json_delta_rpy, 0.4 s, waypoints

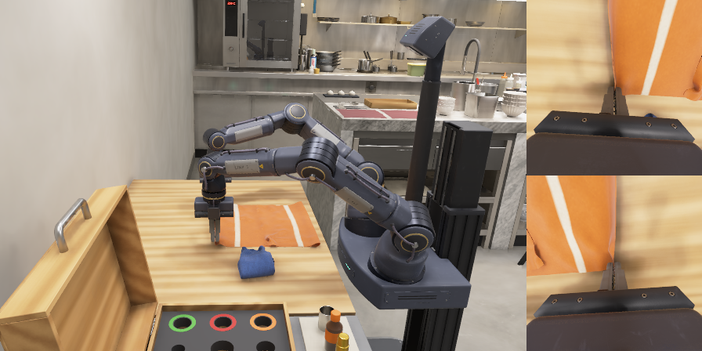R 599 -220 877, -3 0 -100, 100 -1 -2, 2. L 595 68 878, -2 0 -100, -100 1 2, 2. Base. Camera 556 1242 1485, -8 -94 -33, -100 7 3

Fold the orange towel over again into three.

{"right": {"position": {"x": -55.6, "y": 0.3, "z": 67.1}, "rotation": {"roll": 0.0, "pitch": -3.7, "yaw": 0.1}, "grip": 0.00}, "left": {"position": {"x": -54.4, "y": 0.4, "z": 66.4}, "rotation": {"roll": -0.4, "pitch": -3.7, "yaw": 0.0}, "grip": 0.00}, "base": {"forward": 0.1, "left": 0.0, "turn_left": 0.0}}
